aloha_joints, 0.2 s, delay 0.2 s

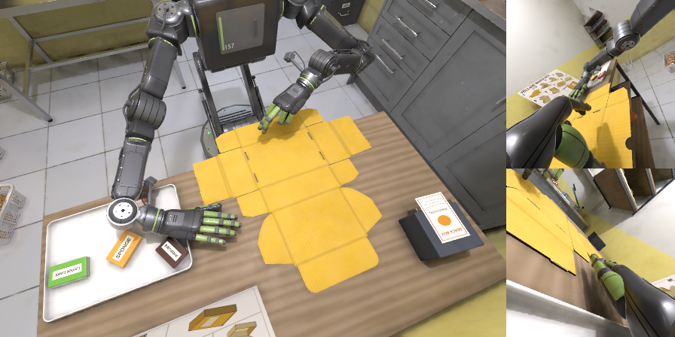R joints 74 29 -37 17 108 -82 -98, 664 -298 794, 30 39 -87, 26 85 47, 28, tips 56 104 75, 27 141 100, 5 153 102, -18 145 97, -40 121 87. L joints 58 39 -53 122 68 -52 8, 429 -10 863, 18 -39 -90, -38 82 -43, 96, tips 15 12 123, 24 -106 124, 6 -106 125, -10 -40 67, -21 -39 60. Torso joints 248. Base. Camera 840 -239 1447, -43 17 -89, 35 94 1
[1.004, 0.685, -0.933, 2.128, 1.191, -0.914, 0.132, 1.00, 0.015, 0.012, 0.123, 0.024, -0.106, 0.124, 0.006, -0.106, 0.125, -0.010, -0.040, 0.067, -0.021, -0.039, 0.060, 1.288, 0.508, -0.639, 0.299, 1.894, -1.431, -1.714, 0.30, 0.056, 0.104, 0.075, 0.027, 0.141, 0.100, 0.005, 0.153, 0.102, -0.018, 0.145, 0.097, -0.040, 0.121, 0.087, 0.248, 0.000, 0.000, 0.000]

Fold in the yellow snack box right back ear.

[0.931, 0.691, -0.962, 2.124, 1.130, -0.858, 0.107, 1.00, 0.015, 0.012, 0.123, 0.024, -0.106, 0.124, 0.006, -0.106, 0.126, -0.010, -0.040, 0.067, -0.021, -0.039, 0.060, 1.302, 0.497, -0.642, 0.269, 1.890, -1.444, -1.729, 0.30, 0.056, 0.103, 0.075, 0.027, 0.143, 0.097, 0.005, 0.153, 0.102, -0.018, 0.145, 0.098, -0.040, 0.123, 0.085, 0.248, 0.000, 0.000, 0.000]
